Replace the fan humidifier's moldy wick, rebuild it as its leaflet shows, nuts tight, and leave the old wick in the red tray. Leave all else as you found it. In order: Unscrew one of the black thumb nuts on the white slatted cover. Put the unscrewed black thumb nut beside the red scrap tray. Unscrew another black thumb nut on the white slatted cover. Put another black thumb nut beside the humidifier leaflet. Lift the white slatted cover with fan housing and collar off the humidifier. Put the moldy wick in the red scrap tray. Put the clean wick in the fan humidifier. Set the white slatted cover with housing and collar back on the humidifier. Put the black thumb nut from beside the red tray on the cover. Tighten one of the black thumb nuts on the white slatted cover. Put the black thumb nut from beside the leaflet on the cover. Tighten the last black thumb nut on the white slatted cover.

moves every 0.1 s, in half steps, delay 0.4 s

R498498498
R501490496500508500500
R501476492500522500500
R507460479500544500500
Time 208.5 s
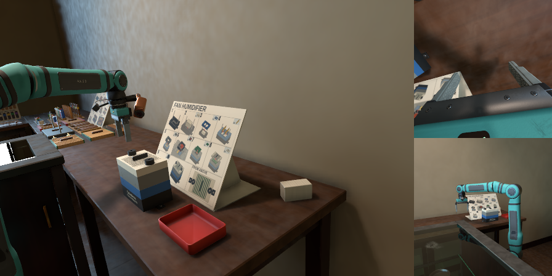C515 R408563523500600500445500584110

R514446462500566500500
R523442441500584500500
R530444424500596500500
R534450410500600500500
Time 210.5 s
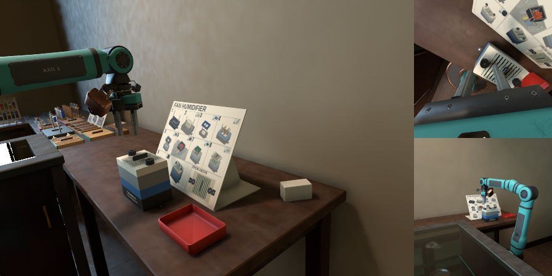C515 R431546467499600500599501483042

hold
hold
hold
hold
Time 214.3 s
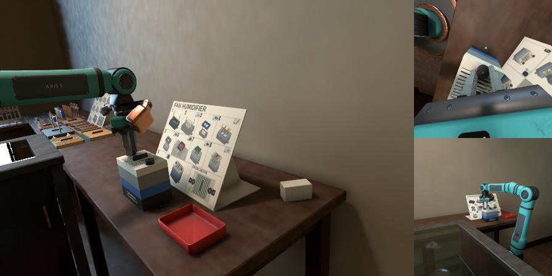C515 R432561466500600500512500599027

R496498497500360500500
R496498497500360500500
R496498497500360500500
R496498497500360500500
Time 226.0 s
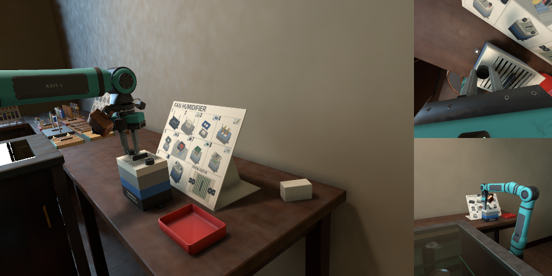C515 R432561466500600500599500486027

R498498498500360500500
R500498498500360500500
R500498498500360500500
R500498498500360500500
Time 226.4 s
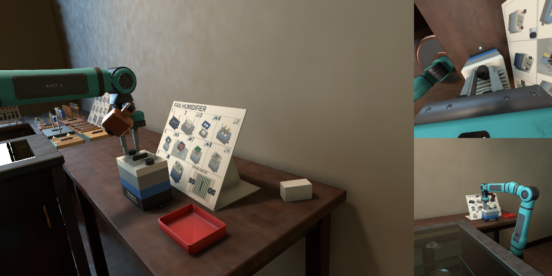C515 R432561466500600500580500560027

R500498500500360500500
R500498500500360500500
R500498500502360500500
R500498500502360500500
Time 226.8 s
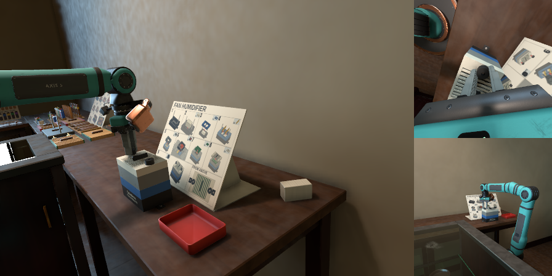C515 R432561466500600500521500598027

R500498500502360500500
R500498500502360500500
R500498500502360500500
R500498500500360500500
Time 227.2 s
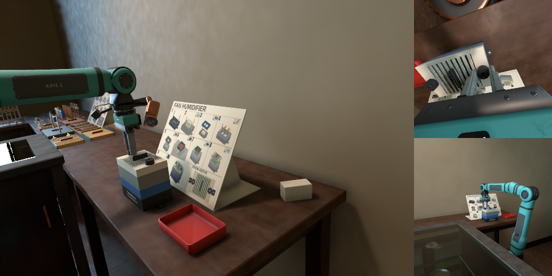C515 R432561466500600500435500576027

R498498500500360500500
R498498500500362500500
R498498500500362500500
R498498500500360500500
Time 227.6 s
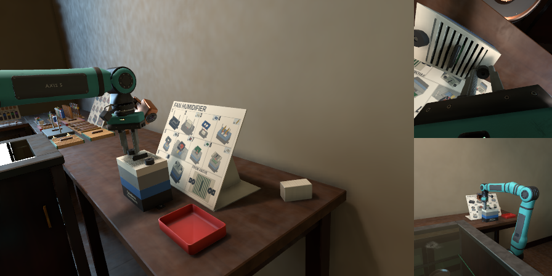C515 R432561466500600500400500504027

R498498500500360502500
R498498500500360502500
R498498500500360500500
R498498500500368500500
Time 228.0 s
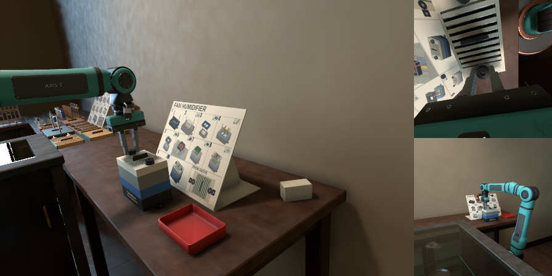C515 R432561466500600500428500431027

R498498500500406500500
R498498500500450500500
R498498500500482500500
hold
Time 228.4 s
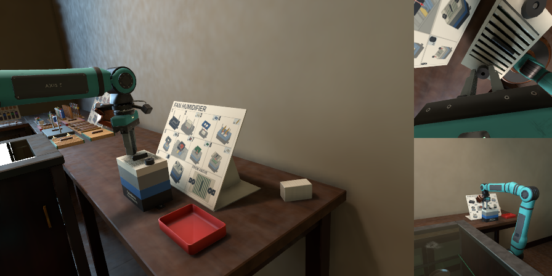C515 R432561466500600500502500400027

hold
hold
R498498500500546500510
R498498500500590500508
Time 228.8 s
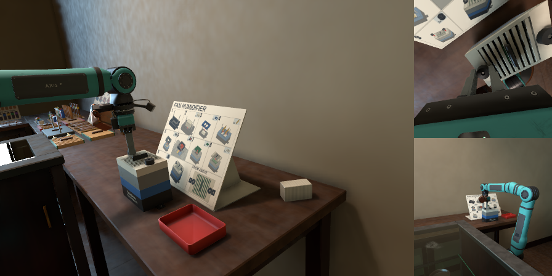C515 R432561466500600500532500405027

R498498498500626500500
R498498498500636500500
R498498498500640500500
R498498498500640500500
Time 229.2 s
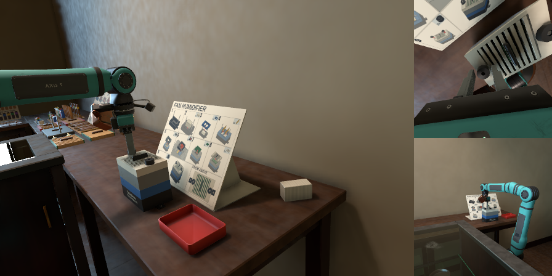C515 R432561466500600500521500402036

R498498498502640500500
R498496500502640500500
R498496500500640498500
R498498500500640500500
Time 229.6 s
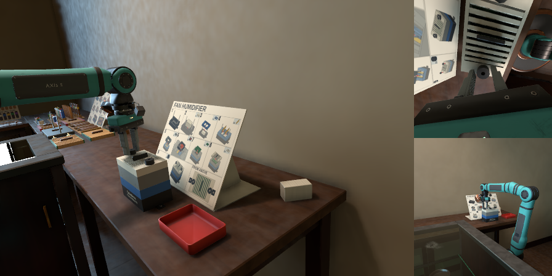C515 R432561466500600500446500416035

R498498498500640500500
R498498498500640500500
R498498498500638500500
R498498500498638500500
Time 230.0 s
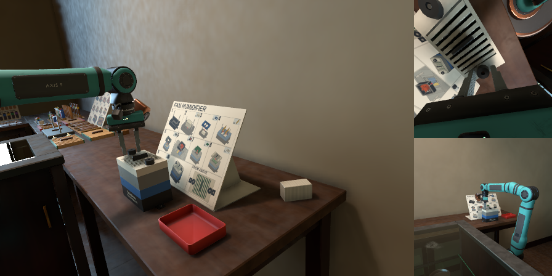C515 R432560466500600500404500472035

R498498500498640500500
R498498500498640500500
R500498498500640498500
R498498498500638498500
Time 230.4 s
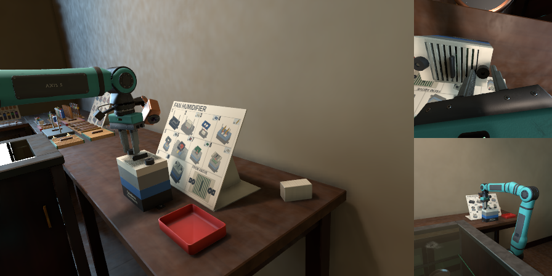C515 R432560466499600500420499560035

R498498498500640500500
R498498500500640500500
R498498500500640502500
R498498500498638500500
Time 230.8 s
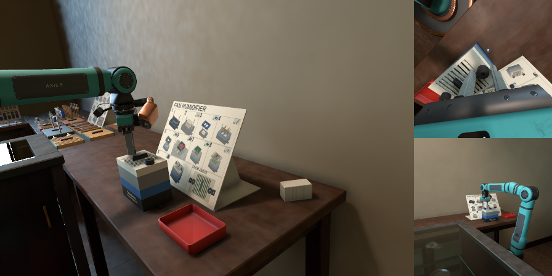C515 R432560466500600500489500599035

R498498498500638502500
R500498498500640500500
R500498498500640500500
R498498500500632500500
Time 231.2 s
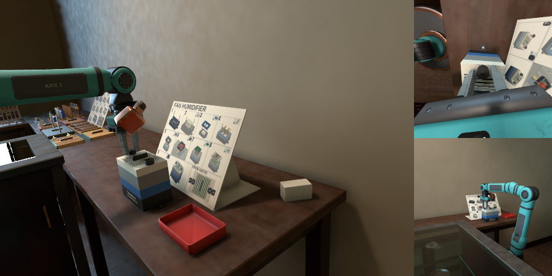C515 R432560466500600501565499576035

R498498500500594502500
R498498500500550502465
R498498498500518500500
R498498498500498500500
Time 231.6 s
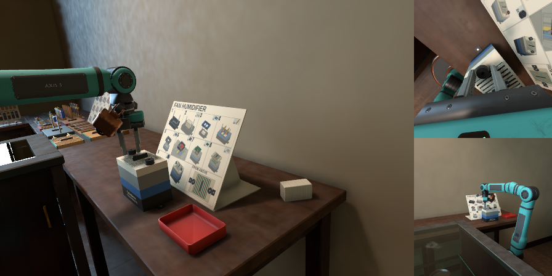C515 R432560466500600500600500505035

R498498498500456500500
R498498498500412500500
R498498498500378500500
R498498498500364500500
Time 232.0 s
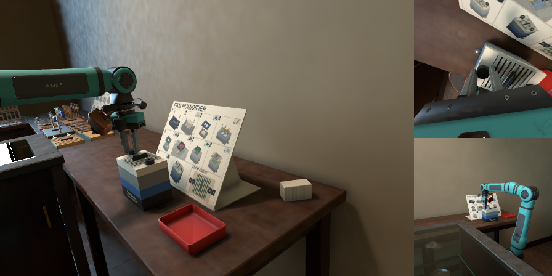C515 R432560466500600500596500474027

R498498498500360500500
R498498498500360500500
R498498498500360500500
R500498498500360500500
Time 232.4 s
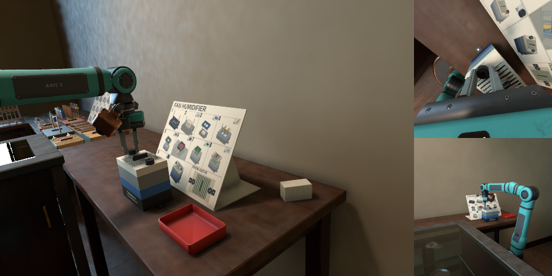C515 R432560466500600500597500523027

R500498498500360500500
R500498498500360500500
R500498500500360500500
R500498500500360500500
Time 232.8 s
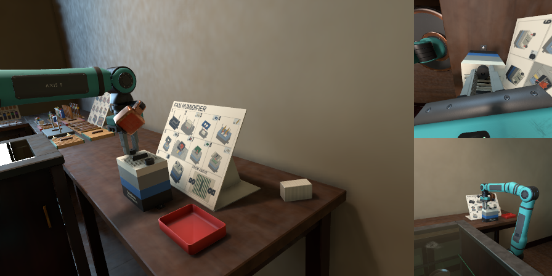C515 R432560466500600500550500587027

R500498500500360500500
R500498500502360500500
R500498500502360500500
R500498500502360500500
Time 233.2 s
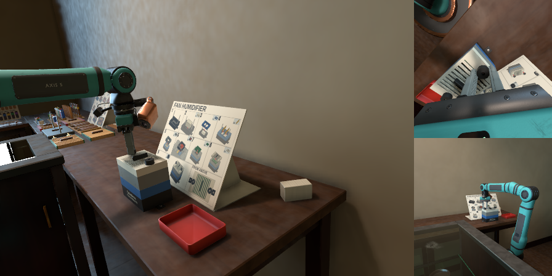C515 R432560466500600500471500596027

R500498500502360500500
R500498500502360500500
R498498500502360500500
R498498500500360500500
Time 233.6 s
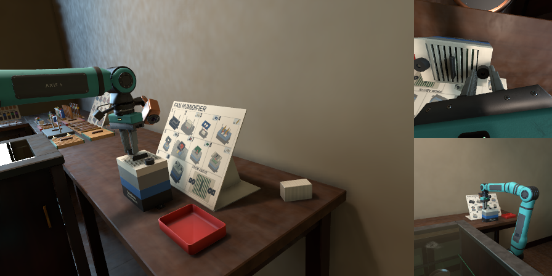C515 R432560466500600500410500544027

R498498500500360500500
R498498500500360500500
R498498500500360500500
R498498500500360502500
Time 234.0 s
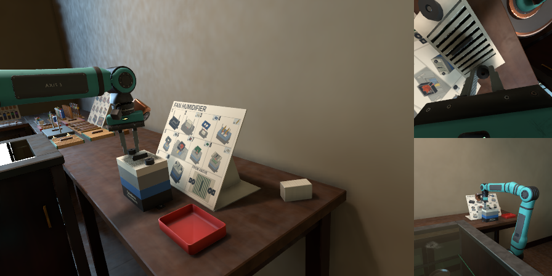C515 R432560466500600500403500474027

R498498500500360502500
R498498500500368500500
R498498500500406500500
R498498500500450500500
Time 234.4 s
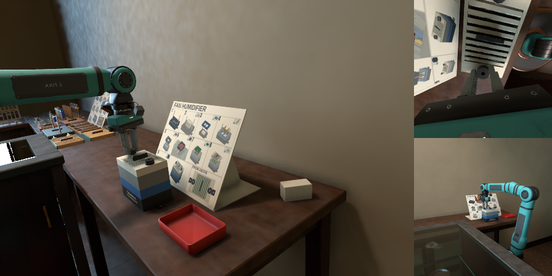C515 R432560466500600500453500412027

hold
hold
hold
hold
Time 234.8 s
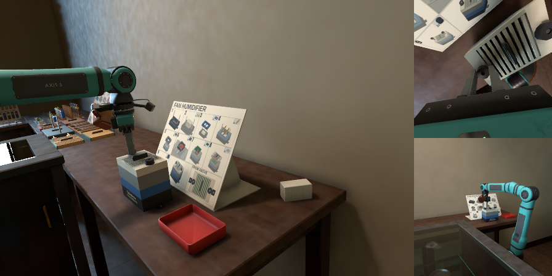C515 R432560466500600500529500404027

R498498500500546500510
R498498500500590500508
R498498498500626500500
R498498498500636500500
R498498498500640500500
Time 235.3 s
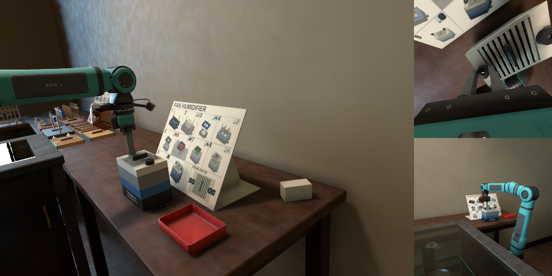C515 R432560466500600500533500406027

R498498498500640500500
R498498500502640500500
R498498500502640500500
R498498500500640498500
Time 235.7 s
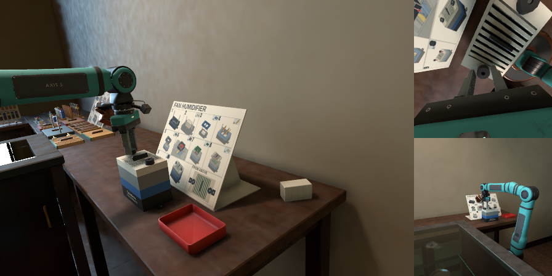C515 R432560466500600500474500404035

R498498498500640500500
R498498498500638500500
R498498498500638500500
R498498498500640500500
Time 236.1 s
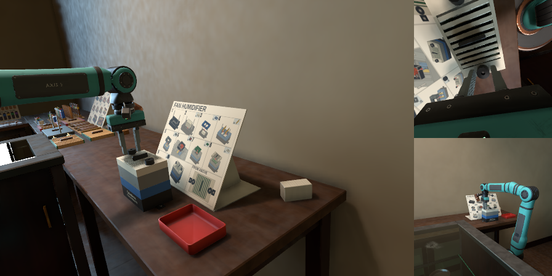C515 R432560466500600500417500445035

R498498500498640500500
R498498500498640500500
R498498500498640500500
R500498498500640498500
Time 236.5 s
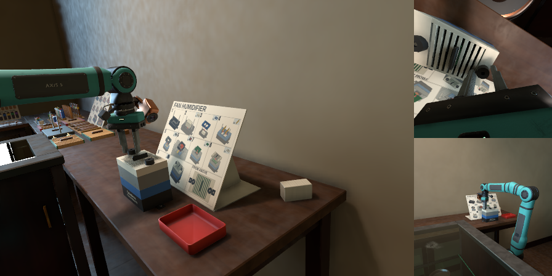C515 R432560466499600500405499532035

R498498498500640498500
R498498498500638500500
R498498500500638500500
R498498500500640502500
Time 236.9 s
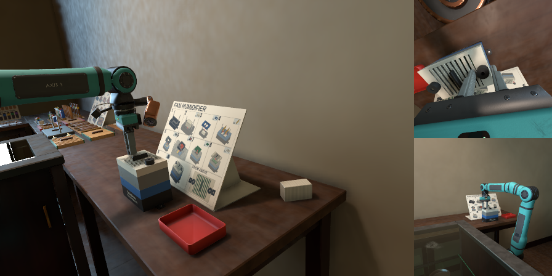C515 R432560466499600500459500591035

R498498500500640500500
R498498498500640502500
R498498498500638500500
R500498498500640502500
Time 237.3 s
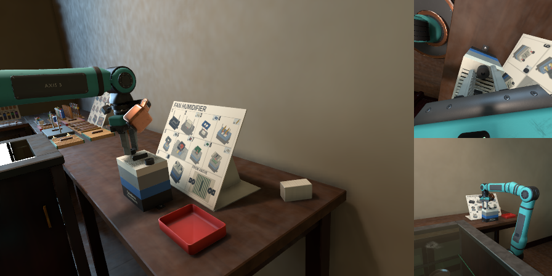C515 R432560466500600501538499592035

R498498500500632500500
R498498500500594502500
R498498500500550500465
R498498498500518500500
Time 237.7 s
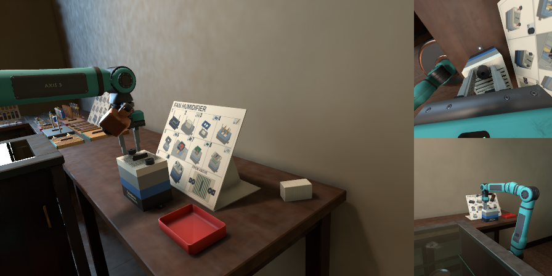C515 R432560466500600501594500535035

R498498498500498500500
R498496498500456500500
R498496498500412500500
R498496498500378500500
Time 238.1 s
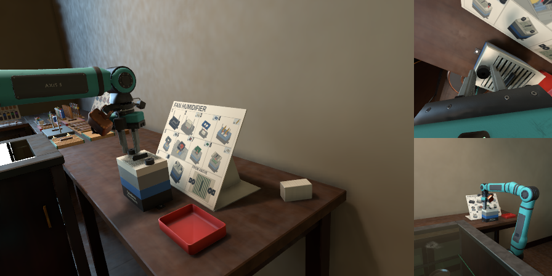C515 R432560466500600500597500476027

R498496498500364500500
R498496498500360500500
R498496498500360500500
R498496498500360500500
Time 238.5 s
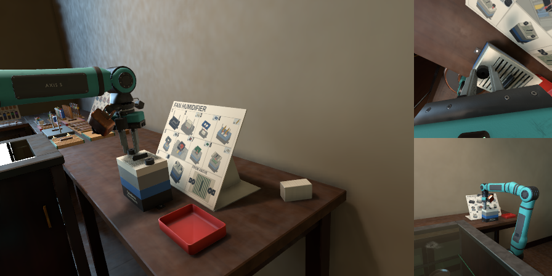C515 R432560466500600500600500494027

R500494498500360500500
R500494498500360500500
R500494498500360500500
R500494500500360500500
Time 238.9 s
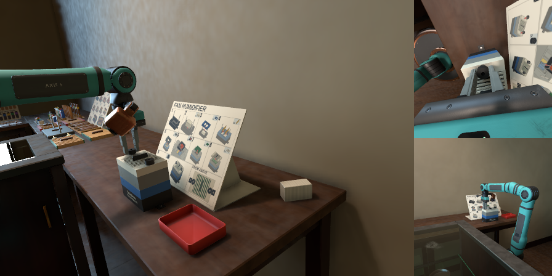C515 R432560466500600500574500568027

R500494500500360500500
R500494500502360500500
R500494500502360500500
R500492500502360500500
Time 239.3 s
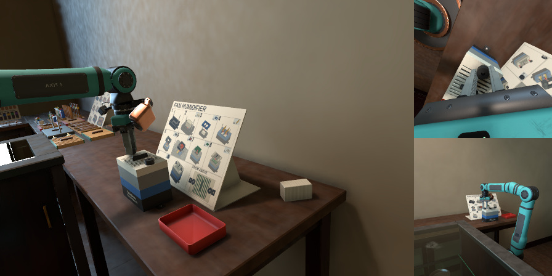C515 R432560466500600500501500600027

R500492500502360500500
R500492500502360500500
R498492500502360500500
R498492500502360500500
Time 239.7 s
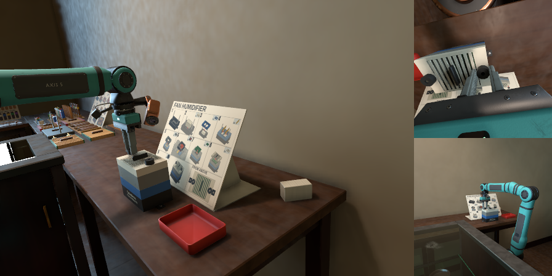C515 R432560466500600500428500569027

R498492500502360500500
R498492500502360500500
R498490500502360502500
R498490500500360502500
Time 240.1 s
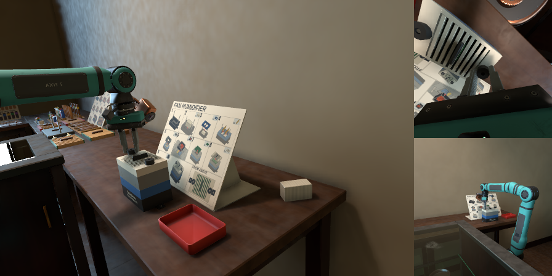C515 R432560466500600499400500494027

R498494500500362500500
R500498500500362500500
R498498498500368500500
R498498498500406500500
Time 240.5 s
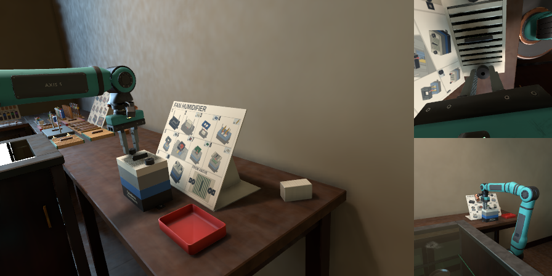C515 R432560466500600500436500423027

R498498498500448500500
hold
hold
hold
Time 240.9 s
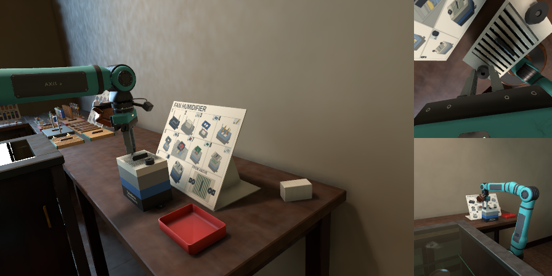C515 R432559466500600501511501401027

hold
R498478498500504500500
R498454498500512500500
R501420492500536500500
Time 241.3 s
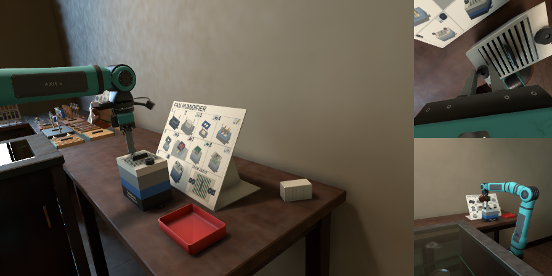C515 R432559466500600500533501406027

R504398484500562500500
R508396473500582500500
R512408463498594500500
R513430453498600500500
R516448448498602500500
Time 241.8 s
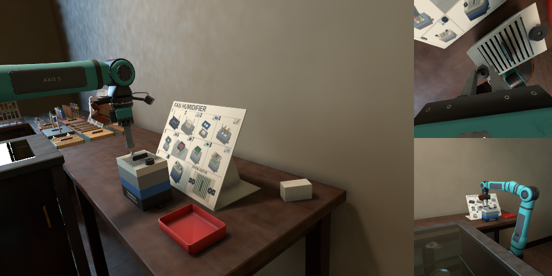C515 R432553466500600501526501404027

R519466442500602500500
R519482440500602500500
R520494438500602500500
R520506434498602500500
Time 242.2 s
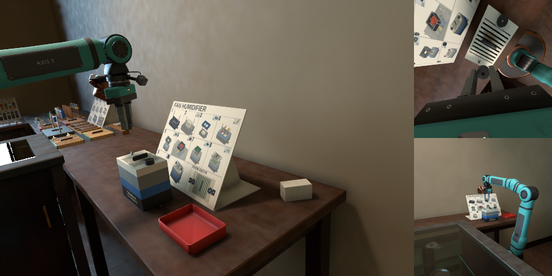C515 R433538461500600500483500401027

R521516432498602498500
R521526432498602498500
R521534432498602498500
R521540432500602500500
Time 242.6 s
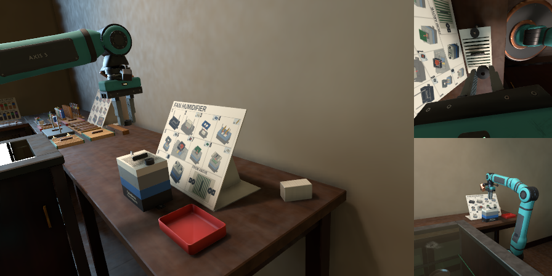C515 R437533451499600501425500434027

R521550432500602500500
R521556432498600500500
R518564434498600498500
R518570436498600498500
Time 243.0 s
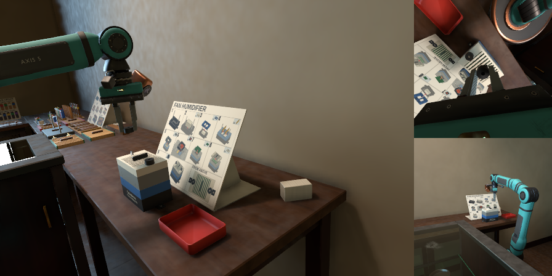C515 R441537440500600500401500488027

R518578438498602498500
R517584442498602500500
R516592446498602500500
R514600450498602500500
